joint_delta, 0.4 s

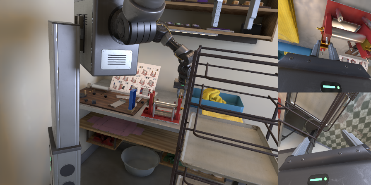R joints 9 140 21 125 -76 56 138, 301 -414 1450, 0 0 -100, 0 -100 0, 110. L joints 90 -4 -132 62 -62 1 -151, 641 136 996, 23 26 -94, -75 66 0, 27. Torso joints 927. Base. Camera -226 -862 1423, 46 83 -32, 89 -45 10

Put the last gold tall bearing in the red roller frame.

R501500500501500500500500 L463490484462522492490474 B500500500
